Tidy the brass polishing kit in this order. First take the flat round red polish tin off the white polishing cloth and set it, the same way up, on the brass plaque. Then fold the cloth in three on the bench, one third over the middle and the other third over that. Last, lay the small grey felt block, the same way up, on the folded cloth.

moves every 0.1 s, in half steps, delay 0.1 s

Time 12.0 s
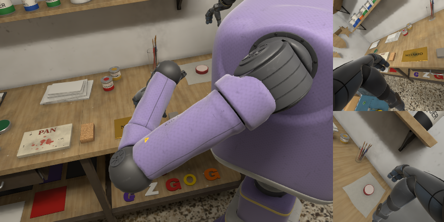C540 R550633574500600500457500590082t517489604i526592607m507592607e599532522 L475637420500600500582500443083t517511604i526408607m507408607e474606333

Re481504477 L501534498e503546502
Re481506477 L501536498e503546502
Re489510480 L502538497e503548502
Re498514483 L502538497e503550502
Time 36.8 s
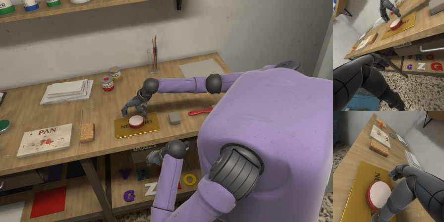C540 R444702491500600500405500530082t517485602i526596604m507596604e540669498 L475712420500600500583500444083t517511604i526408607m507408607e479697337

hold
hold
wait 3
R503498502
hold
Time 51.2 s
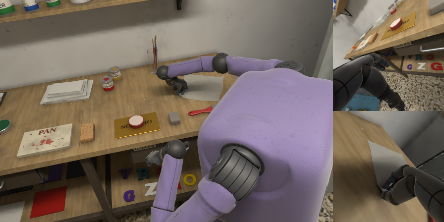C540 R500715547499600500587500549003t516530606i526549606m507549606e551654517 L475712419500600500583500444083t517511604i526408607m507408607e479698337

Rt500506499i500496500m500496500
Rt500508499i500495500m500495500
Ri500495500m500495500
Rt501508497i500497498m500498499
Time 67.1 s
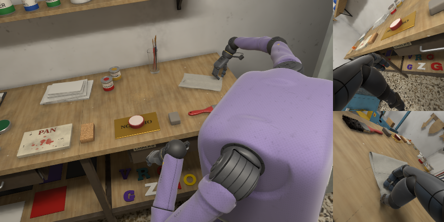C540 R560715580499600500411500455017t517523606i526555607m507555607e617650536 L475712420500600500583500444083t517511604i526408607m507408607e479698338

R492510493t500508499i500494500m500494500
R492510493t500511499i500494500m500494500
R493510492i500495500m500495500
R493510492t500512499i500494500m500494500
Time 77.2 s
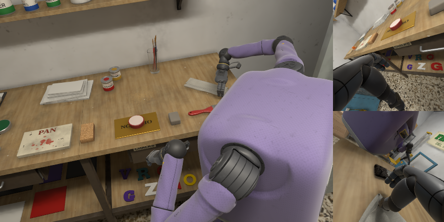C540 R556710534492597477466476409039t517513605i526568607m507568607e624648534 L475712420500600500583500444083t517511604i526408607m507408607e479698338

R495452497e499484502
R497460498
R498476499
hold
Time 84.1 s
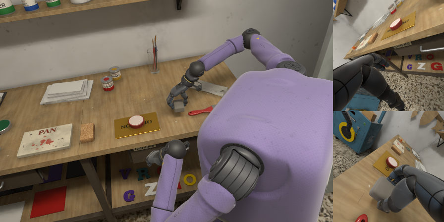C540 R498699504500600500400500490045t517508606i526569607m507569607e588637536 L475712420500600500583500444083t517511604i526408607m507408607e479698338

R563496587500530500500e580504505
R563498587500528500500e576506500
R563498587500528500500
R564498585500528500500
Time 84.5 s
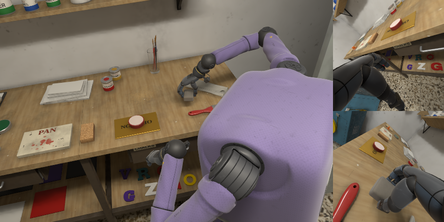C540 R512699523500600499401500512045t517508606i526569607m507569607e607638537 L475712420500600500583500444083t517511604i526408607m507408607e479698337

R562496584503528499500
R561496586501530498500
R561498586500530500500
R560498580500526500500
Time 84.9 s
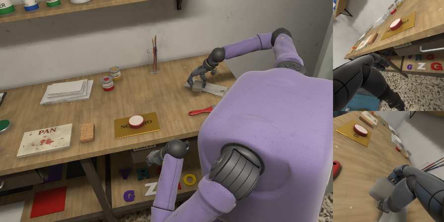C540 R527699544500600500407500536045t517508606i526569607m507569607e624640534 L475712420500600500583500444083t517511604i526408607m507408607e479698337

R550502566500522500500
R538510550500518500500
R522520531502510501500
R510526515503506499500
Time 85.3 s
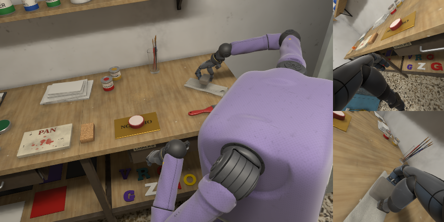C540 R537701558500600499413500550045t517508606i526569607m507569607e630642532 L475712420500600500583500444083t517511604i526408607m507408607e479698337

R505530503
R503530499
R501530498
R499526497e488498505
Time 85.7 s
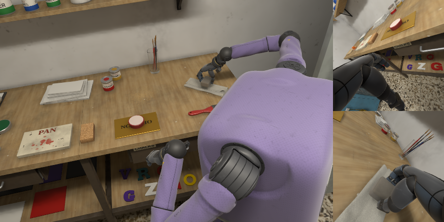C540 R538708560500600500414500551045t517508606i526569607m507569607e628643533 L475712420500600500583500444083t517511604i526408607m507408607e479698338

R499514497
R501500498
R502498497
hold
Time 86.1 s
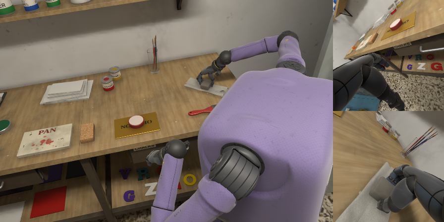C540 R538712560500600500414500551045t517508606i526569607m507569607e627642533 L475712420500600500583500444083t517511604i526408607m507408607e479698337

hold
hold
R500496496
hold
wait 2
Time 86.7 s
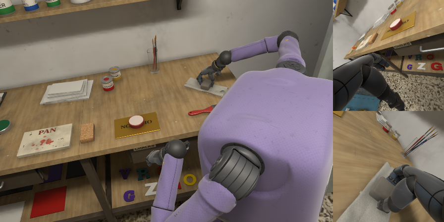C540 R538712559500600500414500551045t517508606i526569607m507569607e628642533 L475712420500600500583500444083t517511604i526408607m507408607e479698337

Rt500507500i500495500m500497500
Rt499500500i500501500m500501500
Rt500498500i500502500m500502500
Rt500496500i500504500m500504500
Rt500490500i500512500m500512500
Rt500486499i500516500m500516500
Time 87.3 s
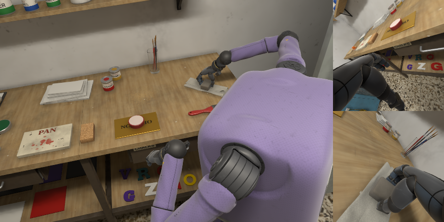C540 R538712559500600500414500551050t516506606i526571607m507571607e628642533 L475712420500600500583500444083t517511604i526408607m507408607e479698337

Rt500490500
hold
hold
hold
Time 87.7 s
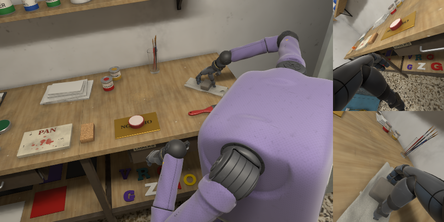C540 R538712559500600500414500551078t516493605i526587607m507587607e628642533 L475712420500600500583500444083t517511604i526408607m507408607e479698337

R499484497
R501464498
R502440497
R501422491
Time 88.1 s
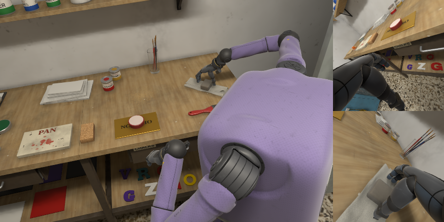C540 R538705559500600500414500551078t516493605i526587607m507587607e629642533 L475712420500600500583500444083t517511604i526408607m507408607e479698337

R500412479
R501406466
R502408457
R503414455
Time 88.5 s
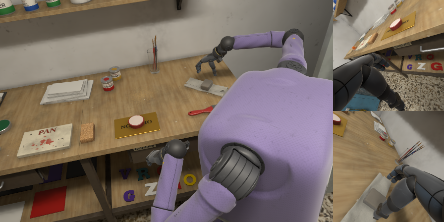C540 R538688554500600501414500551078t516493605i526587607m507587607e632640532 L475712420500600500583500444083t517511604i526408607m507408607e479698337

R502428460
R501448470
R499468481
hold
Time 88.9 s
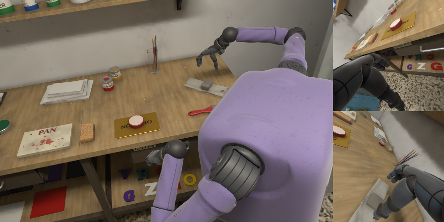C540 R538675547500600501414500551078t516493605i526587607m507587607e633638531 L475712420500600500583500444083t517511604i526408607m507408607e479698337

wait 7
R502496497
hold
R501496498499500502500
hold
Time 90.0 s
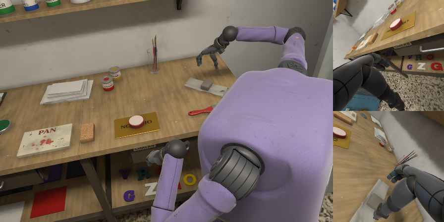C540 R538674547500600500414500551078t516493605i526587607m507587607e633638531 L475712420500600500583500444083t517511604i526408607m507408607e479698337

R501498498500500500500
hold
hold
hold
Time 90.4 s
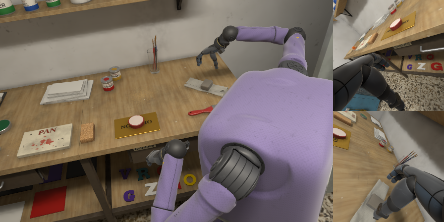C540 R538674547500600500414500551078t516493605i526587607m507587607e633638531 L475712420500600500583500444083t517511604i526408607m507408607e479698337

done
